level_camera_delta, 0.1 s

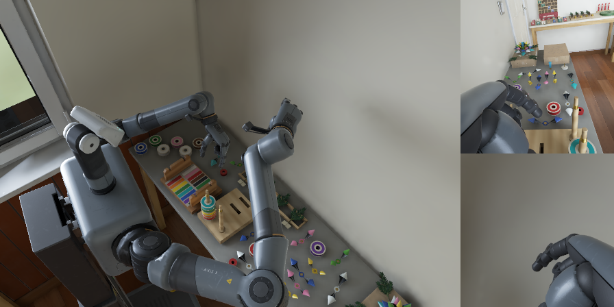R 141 865 825, -10 79 60, 57 -45 68, 48, tips 17 2 124, 27 90 125, 6 44 75, -13 41 66. L -73 1187 919, -25 89 -39, -85 -1 52, 49, tips 17 -2 124, 28 -90 125, 6 -44 75, -13 -40 66. Camera 1479, 0 78 62, 100 1 0

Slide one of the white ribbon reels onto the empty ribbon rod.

R500500499500500500501t500500500i500500500m500501499r500500500 L479534537502489499499t500500500i500500500m500500500r500500499
